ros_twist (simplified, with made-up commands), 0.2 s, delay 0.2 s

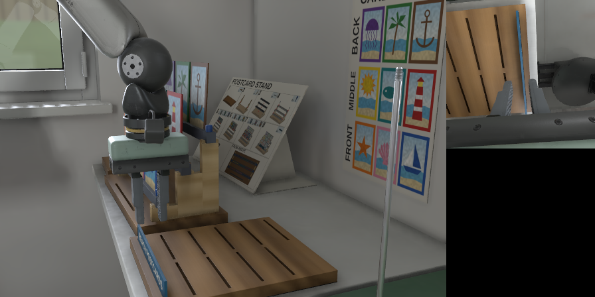R 425 -351 105, 0 0 -100, -100 0 0, 24. Base. Camera 307 -975 348, 35 91 -22, 93 -35 0

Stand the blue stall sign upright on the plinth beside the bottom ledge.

twist: {linear: {x: -0.010, y: -0.005, z: -0.103}, angular: {x: 0.00, y: 0.00, z: 0.00}}
gripper: {position: 0.024}
cmd_vel: {linear: {x: 0.000, y: 0.000}, angular: {z: 0.00}}
